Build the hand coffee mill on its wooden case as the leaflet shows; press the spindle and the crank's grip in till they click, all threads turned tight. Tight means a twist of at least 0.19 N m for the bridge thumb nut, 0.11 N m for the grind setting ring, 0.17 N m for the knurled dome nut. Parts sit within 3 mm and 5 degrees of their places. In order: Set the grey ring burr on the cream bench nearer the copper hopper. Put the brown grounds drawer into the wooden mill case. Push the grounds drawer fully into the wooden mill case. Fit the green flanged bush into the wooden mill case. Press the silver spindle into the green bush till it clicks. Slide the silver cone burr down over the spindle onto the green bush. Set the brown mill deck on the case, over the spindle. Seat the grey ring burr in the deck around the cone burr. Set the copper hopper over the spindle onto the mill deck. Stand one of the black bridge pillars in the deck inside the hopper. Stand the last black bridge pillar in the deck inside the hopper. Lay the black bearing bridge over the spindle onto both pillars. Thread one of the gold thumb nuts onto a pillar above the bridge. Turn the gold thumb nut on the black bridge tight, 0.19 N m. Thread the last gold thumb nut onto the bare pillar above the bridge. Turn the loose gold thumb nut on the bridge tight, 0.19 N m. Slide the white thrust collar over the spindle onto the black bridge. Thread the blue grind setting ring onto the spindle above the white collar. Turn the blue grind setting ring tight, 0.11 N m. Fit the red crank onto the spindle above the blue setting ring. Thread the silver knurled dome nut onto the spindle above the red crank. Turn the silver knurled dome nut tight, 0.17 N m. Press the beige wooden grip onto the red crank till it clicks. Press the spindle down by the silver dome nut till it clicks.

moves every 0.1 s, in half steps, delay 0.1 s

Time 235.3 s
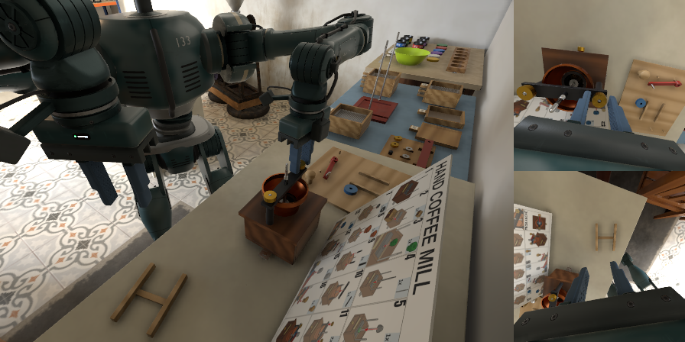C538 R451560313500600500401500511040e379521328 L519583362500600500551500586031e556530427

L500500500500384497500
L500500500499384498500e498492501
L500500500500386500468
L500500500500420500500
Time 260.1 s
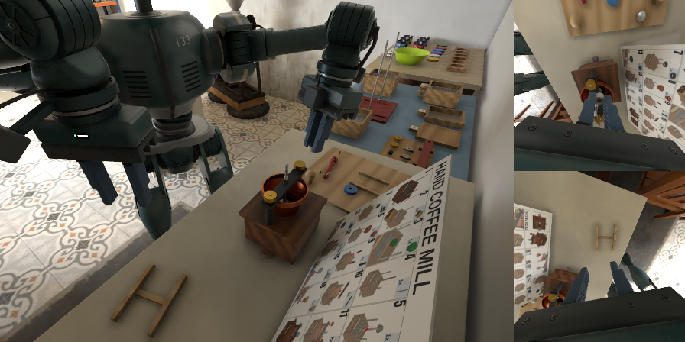C538 R451560313500600500401500511040e379521328 L518567358482598492539500408016e556530428

L439502461500536500500
L466512463500524500500
L487512475
L495506486498504501500
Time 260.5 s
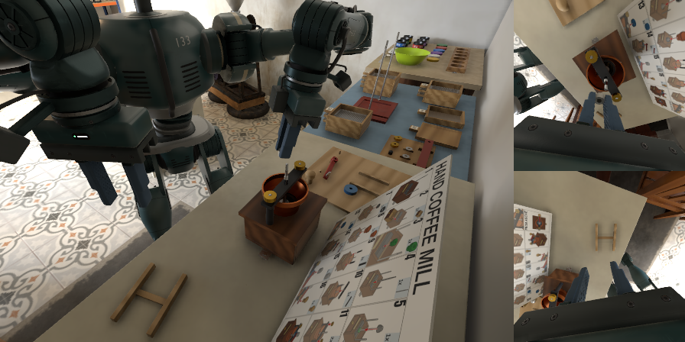C538 R451560313500600500401500511040e379521328 L506568351480598497516500401016e552529417

hold
hold
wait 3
L503502500
L508502501
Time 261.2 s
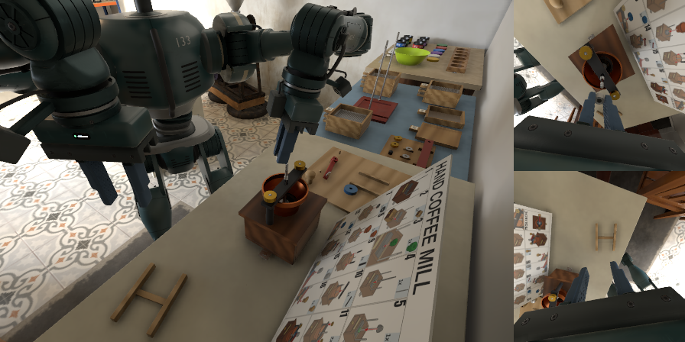C538 R451560313500600500401500511040e379521328 L506568350480598496516499401016e552529417

L511504502
L511504502
L510504500
L510504500
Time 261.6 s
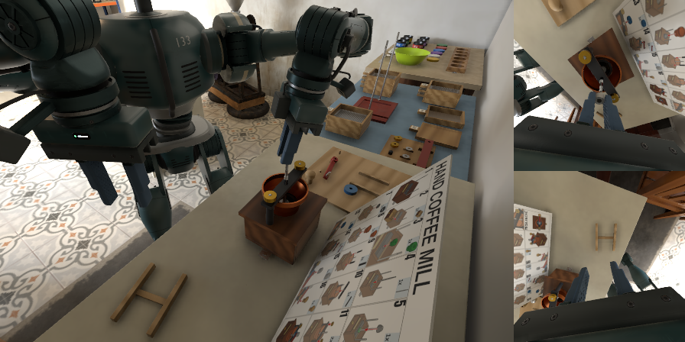C538 R451560313500600500401500511040e379521328 L509569350480598496516499401016e553530418

L508506501
L504508502
L501510502
L500512500
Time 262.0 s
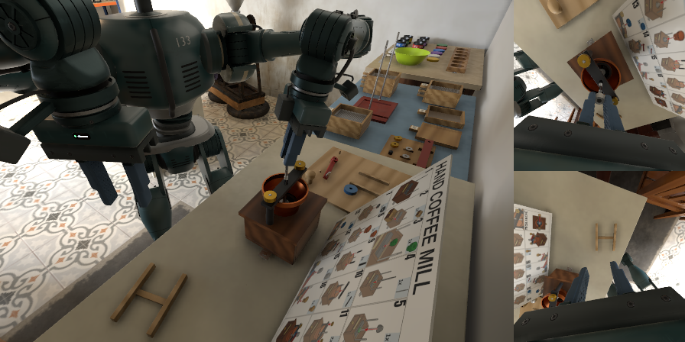C538 R451560313500600500401500511040e379521328 L509571350480598496516499401016e553531419

L500512500
L500510500
L500510500
L500510500
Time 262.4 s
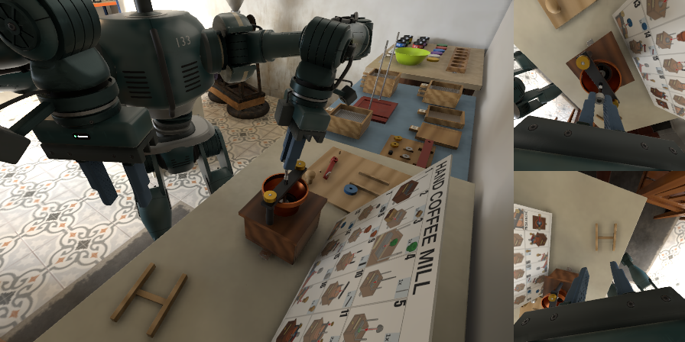C538 R451560313500600500401500511040e379521328 L509573350480598496516499401016e553532419

L500512500
L500512500
L500512500
L500510500
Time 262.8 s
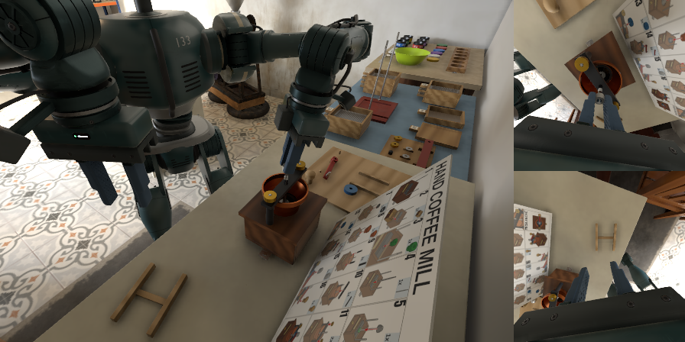C538 R451560313500600500401500511040e379521328 L509575350480598496516500401016e554533419

L500510500
L500510500
L500512500
L500512500
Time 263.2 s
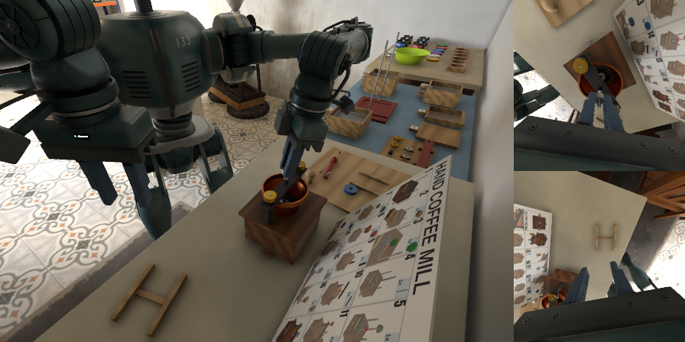C538 R451560313500600500401500511040e379521328 L509578350480598496516499401016e554534419

L500510500
L500510500
L500512500
L500512500
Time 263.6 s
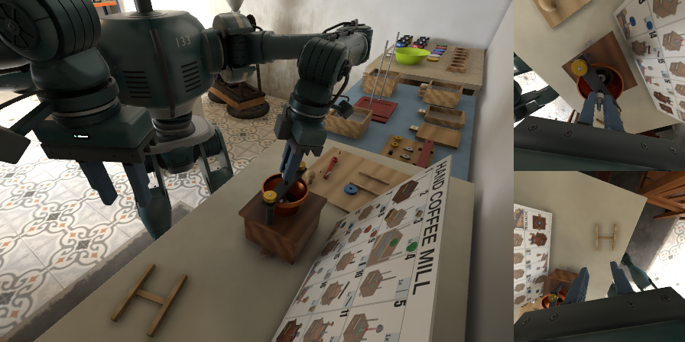C538 R451560313500600500401500511040e379521328 L509580350480598496516500401016e554535419

L500510500
L500510500
L500512500
L498512501
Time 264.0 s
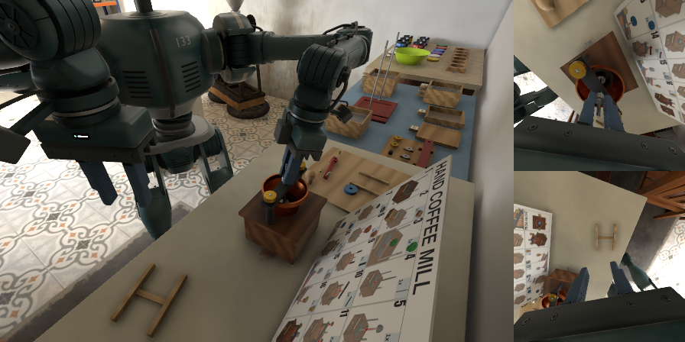C538 R451560313500600500401500511040e379521328 L509582350480598496516499401016e554536419

L498512501e499496498
L500510500
L500508500
hold
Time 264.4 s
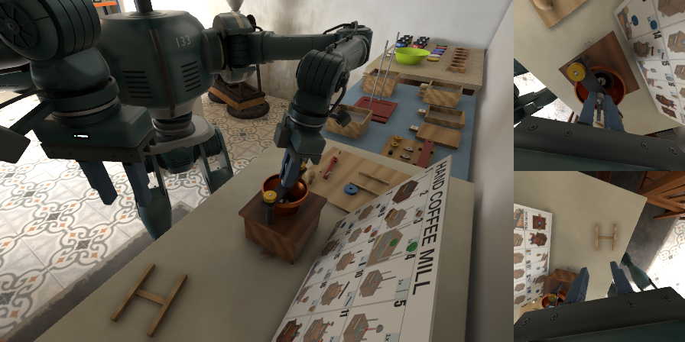C538 R451559313500600500401500511040e379521328 L509584350480598496516499401016e554536419

L500500500
hold
hold
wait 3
L500500500500500500510
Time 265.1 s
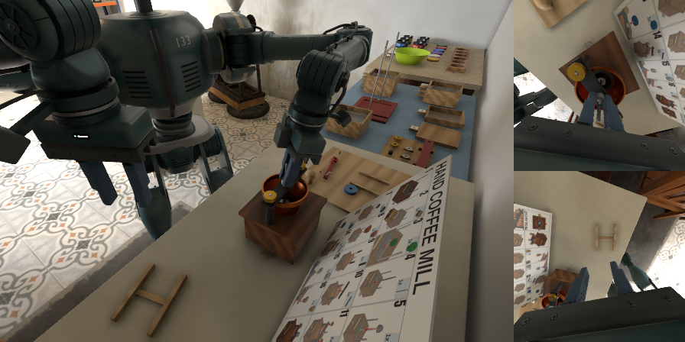C538 R451560313500600500401500511040e379521328 L509583350480598496516499401016e554536419

hold
hold
hold
L499498498
L499480498
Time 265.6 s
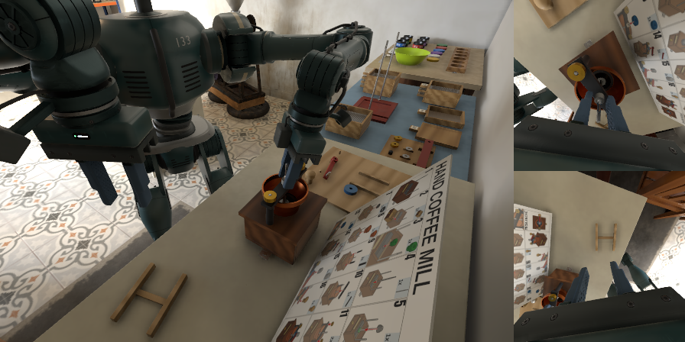C538 R451560313500600500401500511040e379521328 L509583350480598496516500401026e554536419

L500458500
L500438500
L501432502500500500527
L509444506
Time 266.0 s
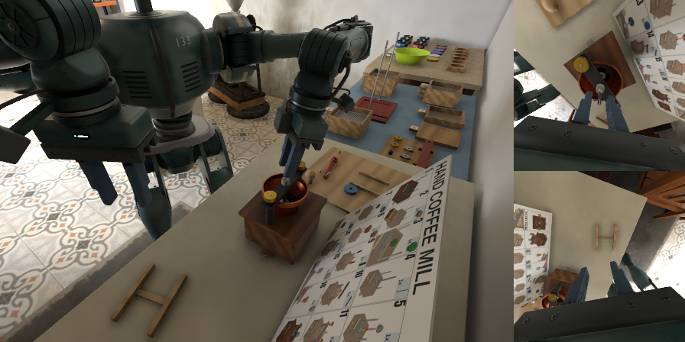C538 R451560313500600500401500511040e379521328 L509572350480598496516499401026e553532419

L523462515502498499500
L548488529502490496500e515492541
L569508544501482494500e523502562
L585526555502476493500e527512577
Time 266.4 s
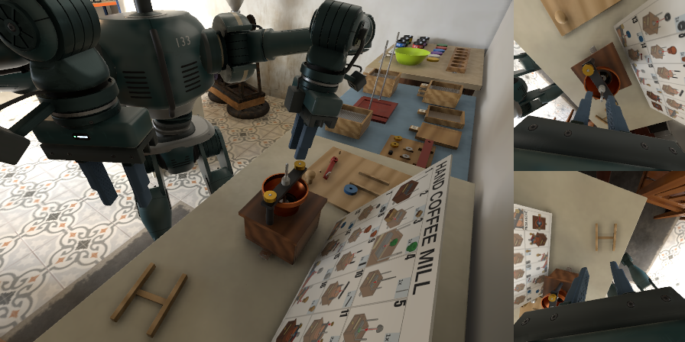C538 R451560313500600500401500511040e379521328 L518568356482598495522500403032e556530426

L591538560504470492500
L590548558503466490500
L587554558505464489500
L586560556506464491500
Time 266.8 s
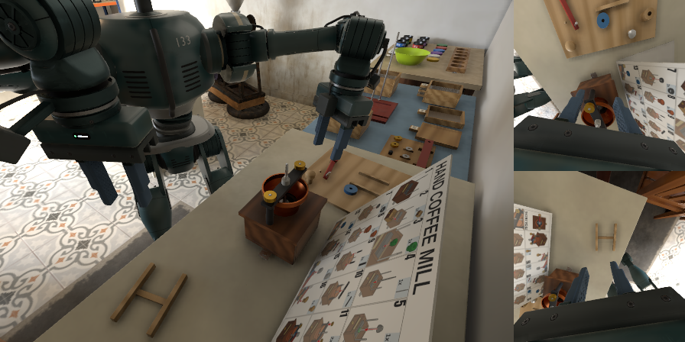C538 R451560313500600500401500511040e379521328 L537578368490599494544499410053e560535443

L582566554507464490500
L577572550507464490500
L571578550506466491500
L562584544507470492500
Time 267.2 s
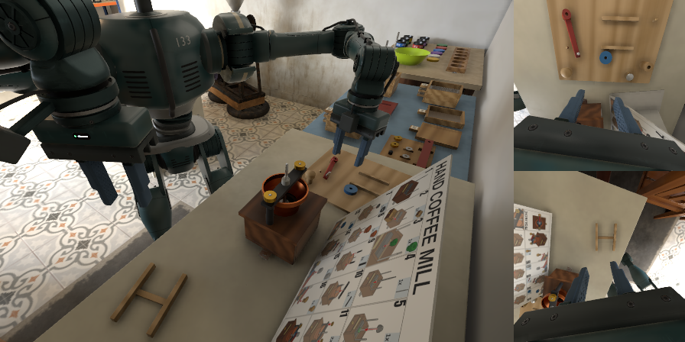C538 R451560313500600500401500511040e379521328 L553593378497600497566500425053e561540455

L550586535505474494500
L534572522505484496500e501508512
L519552513502492499500
L509528506
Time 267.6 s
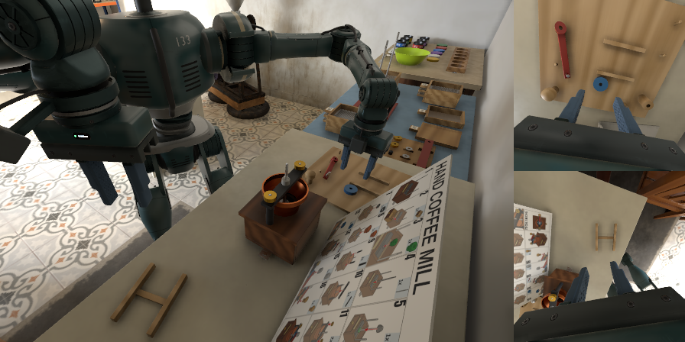C538 R451559313500600500401500510040e379520328 L561607384500600500575500434053e561543458

L505516504
hold
hold
hold
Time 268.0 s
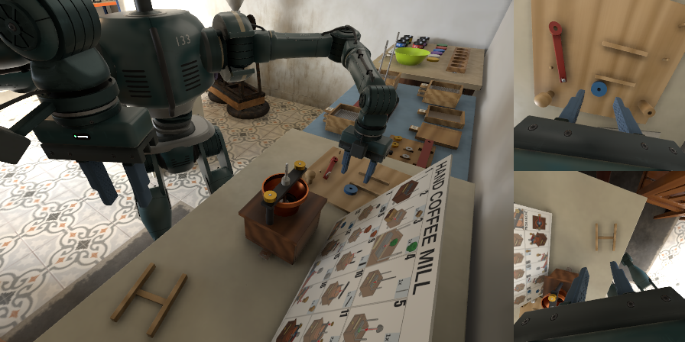C538 R451560313500600500401500511040e379521328 L562609384500600500575500434053e561543459

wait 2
L500516500
L500532500
L498544501
L499542498500500497500
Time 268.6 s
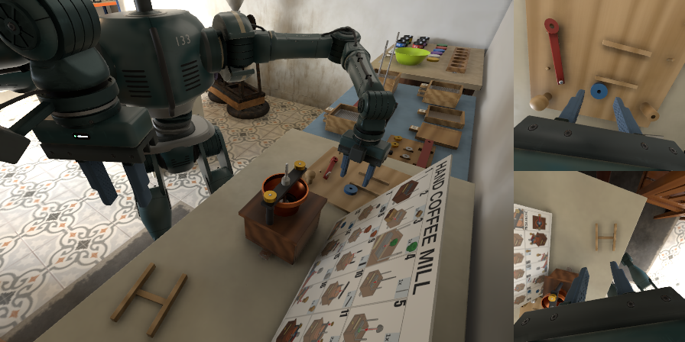C538 R451560313500600500401500511040e379520328 L562615384500600500575500434053e561544458

L498540501
L500534500
L500522500
hold
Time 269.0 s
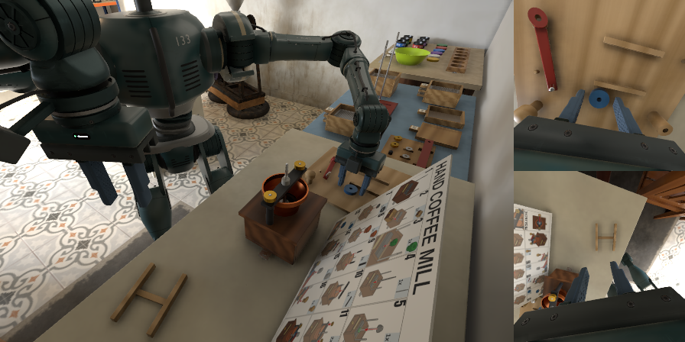C538 R451560313500600500401500511040e379520328 L561622384501600500575499434053e561546456

hold
L500500500500500500460
L501500502500500500460
L500500500500500500460
L500500500500500500460
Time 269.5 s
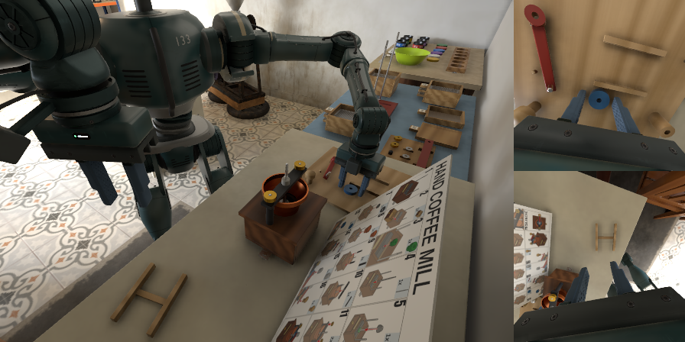C538 R451560313500600500401500511040e379520328 L561622384501600500575499434039e561546456

L500500500500500500465
hold
hold
hold
L500478500
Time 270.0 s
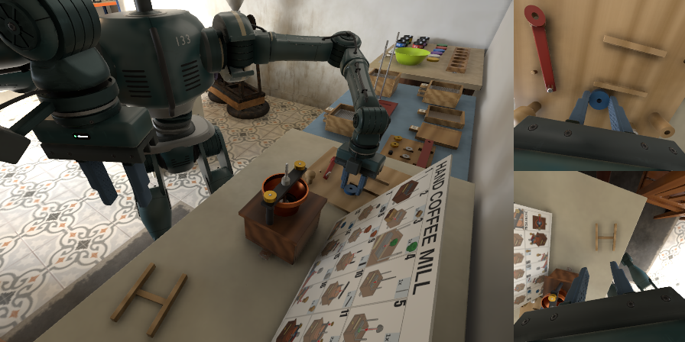C538 R451560313500600500401500511040e379520328 L561622384501600500575499434034e561546456

L498456497500498500500
L488430491500478500500
L478416484500456500500
Re498500501 L467408475500432500500e503474483
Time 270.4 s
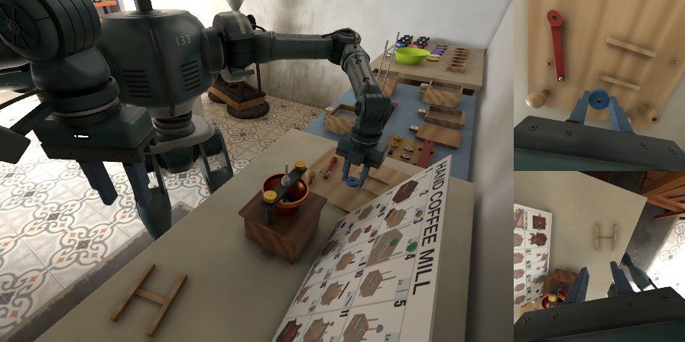C538 R451560313500600500401500511040e379520328 L559609382501600500584499446034e561544457

L456408468500416500500
L450414462500406500500
L446422460500402500500
L448430459500402500500
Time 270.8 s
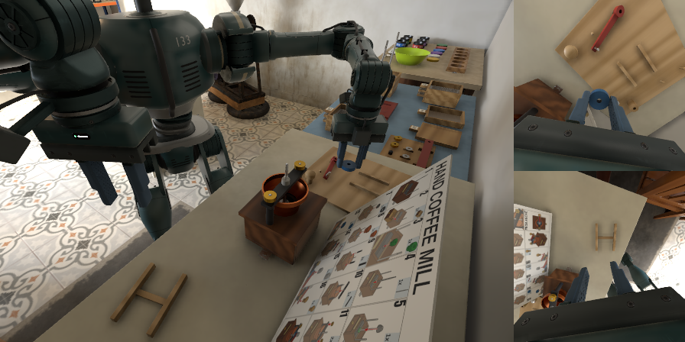C538 R451560313500600500401500511040e379520328 L549591375501600500600499507034e561539450

L445434459500400500500e494470445
L441440457500400500500e491464440
L437442452500402500500
L432446448500402500500
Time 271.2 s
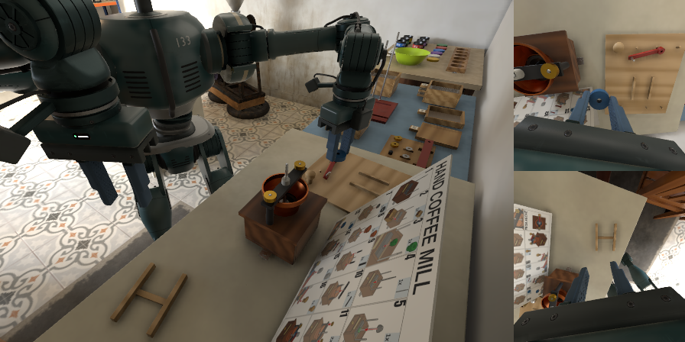C538 R451559313500600500401500510040e379520329 L535576365500600500565500576034e559532437

L428452446500402500500
L423460442499408498500
L421470444499420498500e466464426
L435484451500446500500e469472441
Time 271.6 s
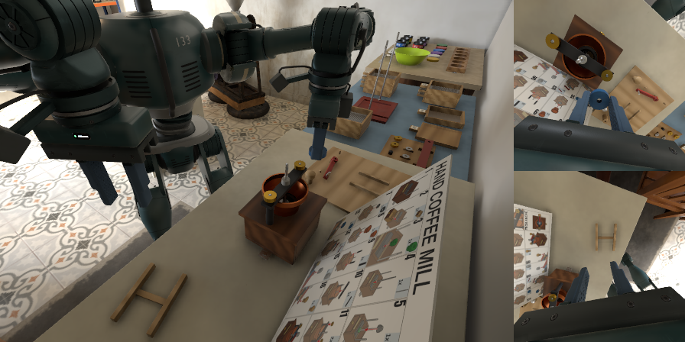C538 R451560313500600500401500511040e379521329 L521569355501600500515500599034e553526422

L452492465498472501500e476486458
L476500481498488501500
L488500491
hold
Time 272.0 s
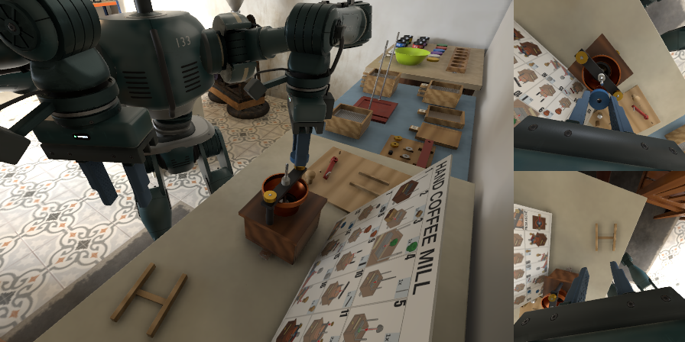C538 R451560313500600500401500511040e379521329 L515569350500600500501500600034e550524416

hold
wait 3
L498502501
L496502501
L493502500
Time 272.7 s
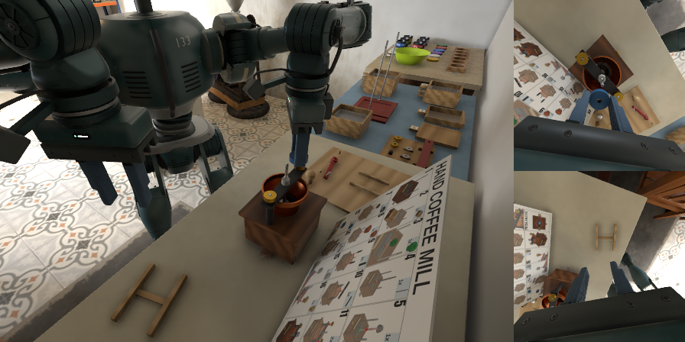C538 R451560313500600500401500511040e379521329 L514569350500600500502500600034e550524415

L490502500
L488504501
L488504501
L490502500
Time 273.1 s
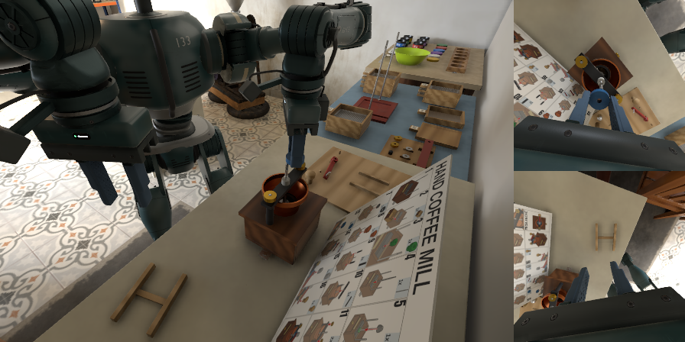C538 R451560313500600500401500511040e379521329 L512569350500600500502500600034e550524415

L490502500
L490504500
L491504502
L493504500
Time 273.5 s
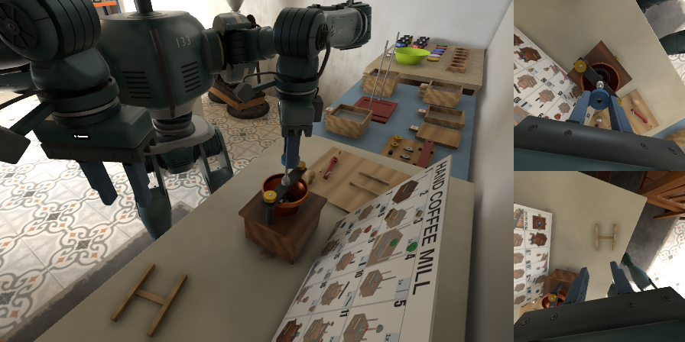C538 R451560313500600500401500511040e379521329 L510570350500600500502500600034e549524414

L496508501
L498510501
L500510500
L502510499
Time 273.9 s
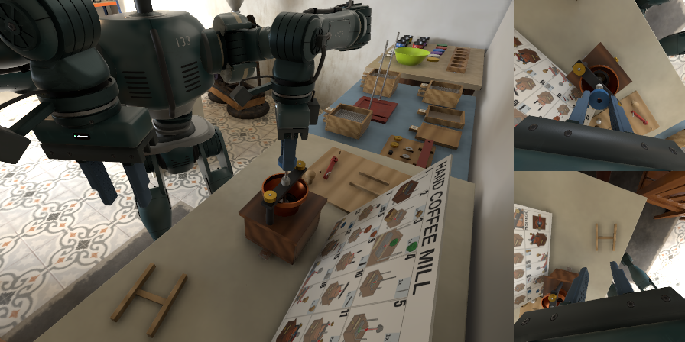C538 R451560313500600500401500511040e379521329 L509572350500600500502500600034e549525414

L502512499
L500512500
L500510500
L500510500
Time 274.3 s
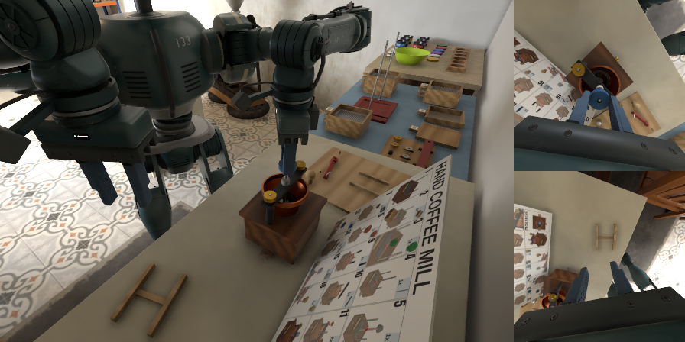C538 R451560313500600500401500511040e379521329 L509574350500600500502500600034e549526414

L501510502
L501510502
L500510500
L500510500
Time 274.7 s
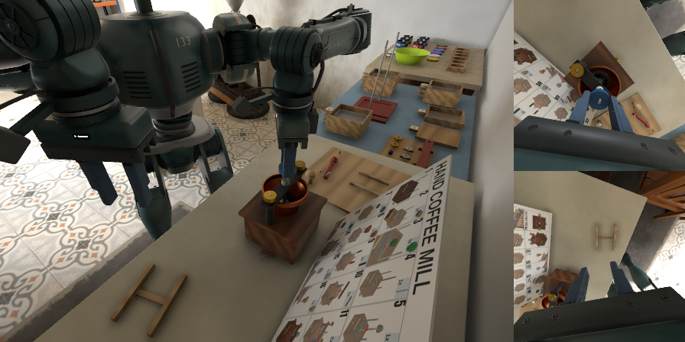C538 R451560313500600500401500511040e379521329 L510576350500600500502500600034e550527414

L500510500
L500510500
L500510500
L500510500
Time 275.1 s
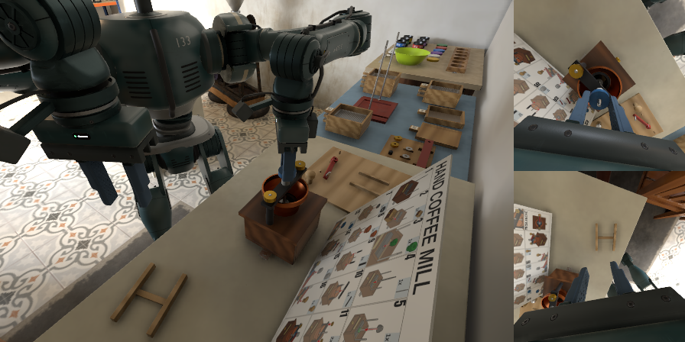C538 R451560313500600500401500511040e379521329 L510578350500600500502500600034e550528414

L500510500
L500514500
L502512499
L503512500
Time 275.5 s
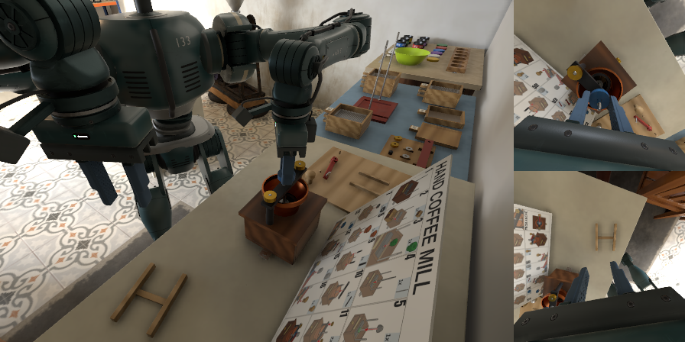C538 R451559313500600500401500511040e379521329 L509580350500600499502501600034e550529414

L500500500
hold
hold
hold
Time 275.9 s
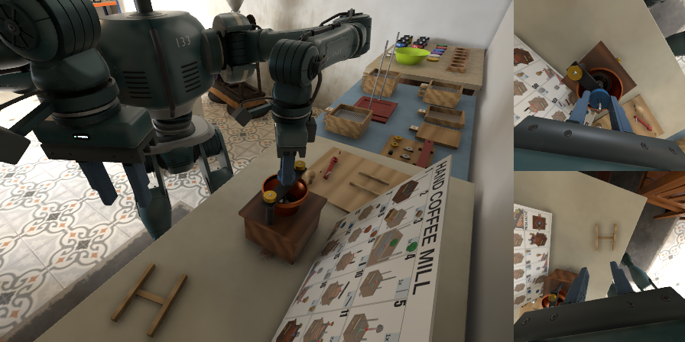C538 R451560313500600500401500511040e379521329 L509580350500600499502501600034e550529414

hold
hold
L503500500
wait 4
L502504499502548499500
L500506500502598499500
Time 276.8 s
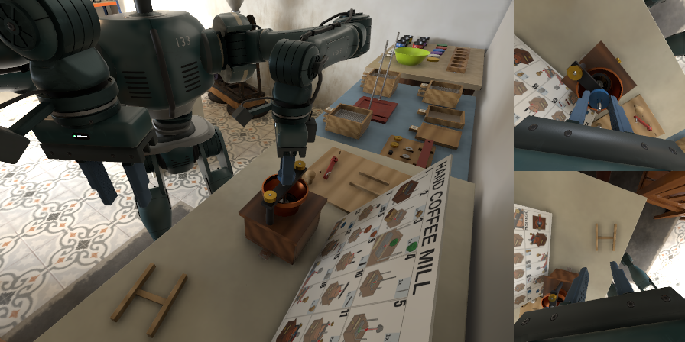C538 R451560313500600500401500511040e379521329 L509580350500600500513500599034e550529413

L501508502500622500500e502512499
L503508500501624502500e502506503
L503508500503626500500
L502508499502618499500
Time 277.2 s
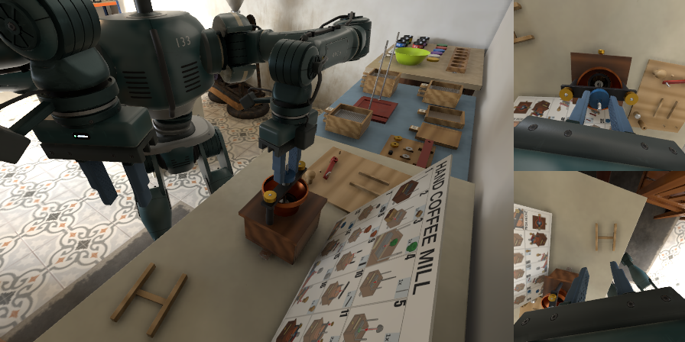C538 R451560313500600500401500511040e379521329 L509580350500600500584500554034e550531413

L502508499500576500500
L500508500500532500500
hold
hold
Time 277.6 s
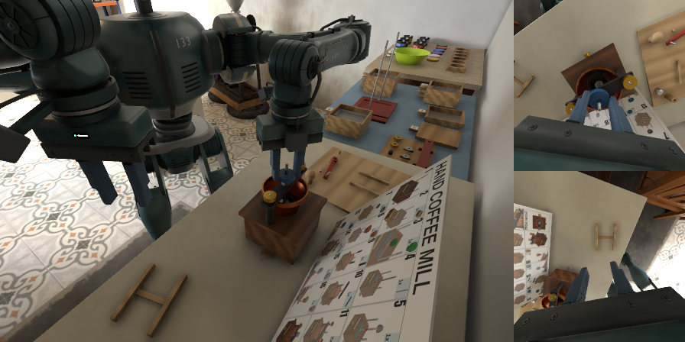C538 R451560313500600500401500511040e379521329 L510580350501600499597500523034e550532413

L500500500
hold
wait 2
L500500500500500500510
L500500500500500500509
